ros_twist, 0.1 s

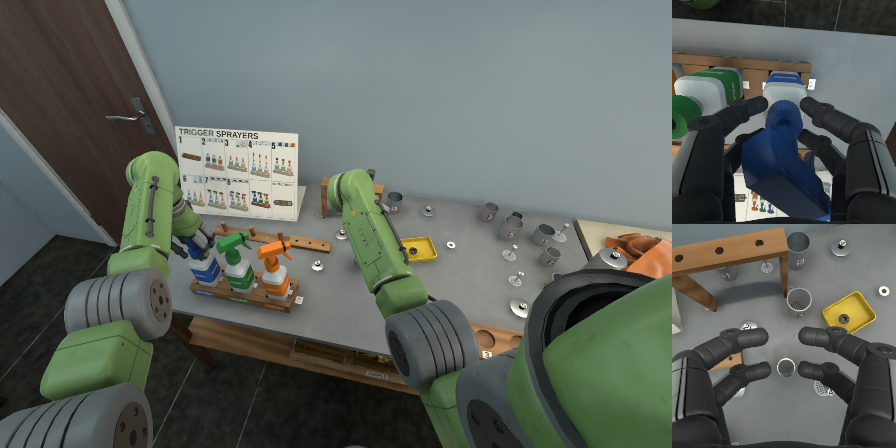R 620 -326 201, 42 -40 -82, -69 -72 0, 25, tips 18 -21 131, 18 20 131, -18 20 131, -18 -21 131. L 697 129 169, 0 0 -100, 52 85 0, 30, tips 19 22 147, 18 -23 147, -18 -23 147, -18 22 147. Base. Head -22 48. Camera 108 -30 812, 62 -25 -74, -37 -93 0

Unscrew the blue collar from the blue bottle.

right_twist: {linear: {x: 0.000, y: 0.000, z: 0.000}, angular: {x: 0.00, y: 0.00, z: 0.00}}
right_gripper: {position: 0.025}
right_thumb: {thumb_x: 0.000, thumb_y: 0.000, thumb_z: 0.000}
right_index: {index_x: 0.000, index_y: 0.000, index_z: 0.000}
right_middle: {middle_x: 0.000, middle_y: 0.000, middle_z: 0.000}
right_ring: {ring_x: 0.000, ring_y: 0.000, ring_z: 0.000}
left_twist: {linear: {x: -0.007, y: 0.001, z: -0.002}, angular: {x: 0.00, y: 0.01, z: -0.94}}
left_gripper: {position: 0.030}
left_thumb: {thumb_x: 0.000, thumb_y: 0.000, thumb_z: 0.000}
left_index: {index_x: 0.000, index_y: 0.000, index_z: 0.000}
left_middle: {middle_x: 0.000, middle_y: 0.000, middle_z: 0.000}
left_ring: {ring_x: 0.000, ring_y: 0.000, ring_z: 0.000}
cmd_vel: {linear: {x: 0.000, y: 0.000}, angular: {z: 0.00}}
head: {pan: 0.00, tilt: 0.00}
